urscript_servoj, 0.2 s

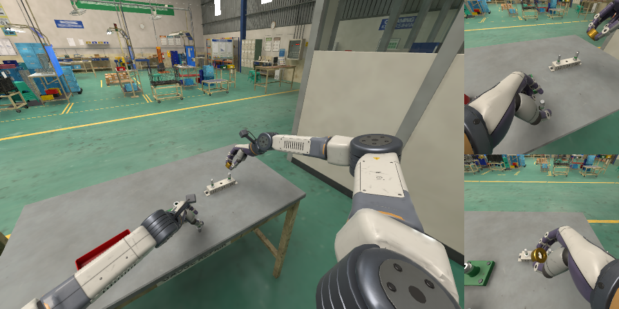R joints 99 78 -114 80 111 -28 29, 618 -506 187, 26 51 -82, 89 -45 0, 28, tips 15 24 124, 23 68 125, 6 68 125, -10 43 56, -22 42 50. L joints 64 -3 -86 74 34 -45 90, 539 -270 96, -12 -58 -80, -98 21 0, 25, tips 15 -19 124, 15 -75 125, 6 -43 74, -10 -40 66, -21 -39 60. Torso joints 761. Base. Camera 117 -60 646, 63 -58 -52, -67 -74 0
servoj([1.7319, 1.3616, -1.9939, 1.3909, 1.9368, -0.4822, 0.4990]) # right
rq_move(180) # right
set_thumb([0.015, 0.024, 0.124]) # right
set_index([0.023, 0.068, 0.125]) # right
set_middle([0.006, 0.068, 0.125]) # right
set_ring([-0.010, 0.043, 0.056]) # right
set_little([-0.022, 0.042, 0.050]) # right
servoj([1.1158, -0.0597, -1.5010, 1.2935, 0.5988, -0.7812, 1.5743]) # left
rq_move(189) # left
set_thumb([0.015, -0.019, 0.124]) # left
set_index([0.015, -0.075, 0.125]) # left
set_middle([0.006, -0.043, 0.074]) # left
set_ring([-0.010, -0.040, 0.066]) # left
set_little([-0.021, -0.039, 0.060]) # left
set_torso([0.761])
set_base([0.000, 0.000, 0.0000])

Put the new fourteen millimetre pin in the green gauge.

servoj([1.7331, 1.3624, -1.9939, 1.3921, 1.9354, -0.4828, 0.5003]) # right
rq_move(219) # right
set_thumb([0.018, 0.049, 0.116]) # right
set_index([0.021, 0.054, 0.121]) # right
set_middle([0.006, 0.055, 0.120]) # right
set_little([-0.021, 0.042, 0.050]) # right
servoj([1.0929, -0.0772, -1.5088, 1.2225, 0.6003, -0.7281, 1.5440]) # left
rq_move(206) # left
set_thumb([0.015, -0.024, 0.124]) # left
set_index([0.015, -0.071, 0.125]) # left
set_middle([0.006, -0.044, 0.074]) # left
set_base([0.000, 0.000, 0.0001])
